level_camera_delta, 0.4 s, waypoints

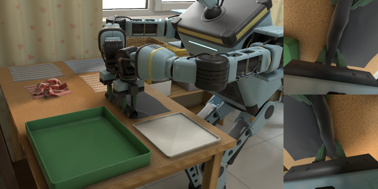R -89 488 1083, 3 100 1, -85 3 -52, 29. L -27 489 979, 3 100 1, 85 -3 52, 29. Base. Camera 506, 2 40 92, 100 -5 0

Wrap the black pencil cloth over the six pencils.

R500501500496500507497 L500500500496500507498 B500500500
